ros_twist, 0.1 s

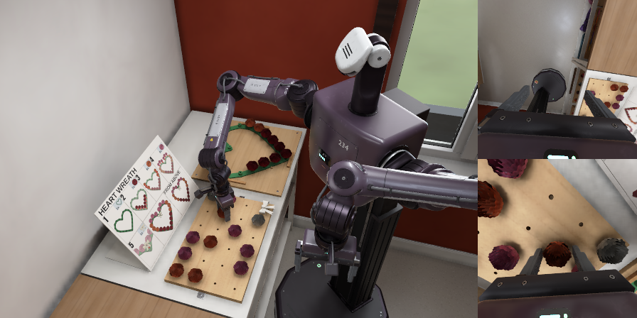R 363 -307 18, 0 0 -100, -5 -100 0, 60. L 371 256 385, 0 0 -100, 72 -70 0, 110. Base. Camera 768 614 1213, -34 -65 -67, -87 50 -4

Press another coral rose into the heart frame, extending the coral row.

right_twist: {linear: {x: 0.000, y: 0.000, z: 0.000}, angular: {x: 0.00, y: 0.00, z: 0.00}}
right_gripper: {position: 0.035}
left_twist: {linear: {x: 0.000, y: 0.000, z: 0.000}, angular: {x: 0.00, y: 0.00, z: 0.00}}
left_gripper: {position: 0.110}
cmd_vel: {linear: {x: 0.000, y: 0.000}, angular: {z: 0.00}}
